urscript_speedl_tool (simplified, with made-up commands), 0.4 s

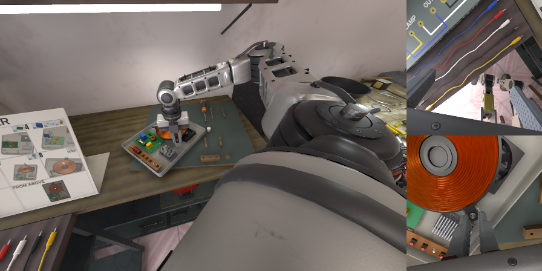R -109 413 392, 0 100 0, 98 0 18, 13. L -468 207 -91, 0 100 0, 62 0 79, 110. Base. Head -52 45. Camera 1287, 0 71 71, 100 0 0

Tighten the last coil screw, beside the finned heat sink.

right: speedl(in_tool([0.005, 0.009, 0.001, 0.00, 0.01, -1.75]), a=5)
right: rq_move(224)
left: speedl(in_tool([0.000, 0.000, 0.000, 0.00, 0.00, 0.00]), a=5)
left: rq_move(0)
set_base([0.000, 0.000, 0.000])
set_head([0.00, 0.00])
